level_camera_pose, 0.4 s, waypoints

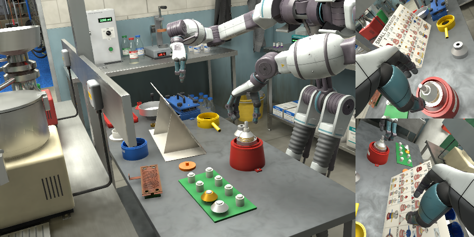R -15 413 1770, 0 100 0, -11 0 -99, 26, tips 22 26 153, 22 90 155, 9 54 92. L 225 506 1371, -2 100 -1, 75 1 -66, 68, tips 22 -14 153, 34 -102 155, 9 -102 155. Base. Camera 716, -3 34 94, 100 9 0
R496603692500600500489500401026t500500500i500500500m500500500 L556626593498600499575501434068t500500500i500500500m500500500 B500500500

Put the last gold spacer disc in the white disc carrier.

R496604692500600500489500401027 L546627577500600500580500440070t500501500i500499500m500499500
